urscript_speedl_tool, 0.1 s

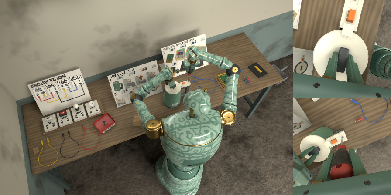R 277 1502 1141, 0 100 1, 99 0 14, 32. L 156 1636 1099, 29 95 10, 34 -1 -94, 19. Base. Camera 1862, -3 85 52, 100 3 0

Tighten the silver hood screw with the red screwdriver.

speedl(in_tool([0.001, -0.001, 0.000, -0.05, -0.07, 0.61]), a=5) # right
rq_move(255) # right
speedl(in_tool([0.000, 0.000, 0.000, 0.00, 0.00, 0.00]), a=5) # left
rq_move(255) # left
set_base([0.000, 0.000, 0.00])
